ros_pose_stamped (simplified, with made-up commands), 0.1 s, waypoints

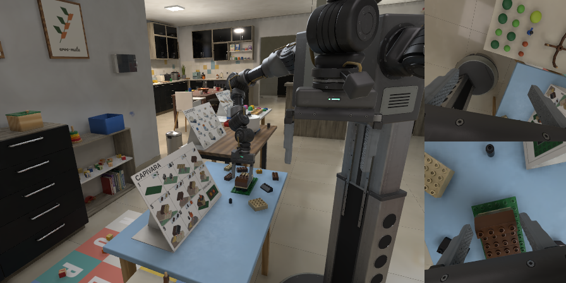R 260 -370 78, 13 15 -98, 78 -63 0, 74. L 401 340 457, 1 0 -100, 81 -59 1, 110. Base. Camera 690 667 619, -25 -92 -30, -96 27 -3
right_pose: {position: {x: 0.2600, y: -0.3699, z: 0.0783}, orientation: {x: -0.898, y: -0.429, z: -0.091, w: 0.042}}
right_gripper: {position: 0.0744}
left_pose: {position: {x: 0.4006, y: 0.3400, z: 0.4565}, orientation: {x: 0.891, y: 0.454, z: 0.002, w: 0.002}}
left_gripper: {position: 0.1100}
base: {forward: 0.0000, left: 0.0000, turn_left: 0.000}

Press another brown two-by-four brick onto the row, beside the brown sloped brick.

right_pose: {position: {x: 0.2534, y: -0.3730, z: 0.1154}, orientation: {x: -0.898, y: -0.429, z: -0.091, w: 0.041}}
left_pose: {position: {x: 0.4000, y: 0.3394, z: 0.4560}, orientation: {x: 0.889, y: 0.457, z: -0.004, w: 0.003}}
base: {forward: -0.0005, left: 0.0000, turn_left: -0.001}
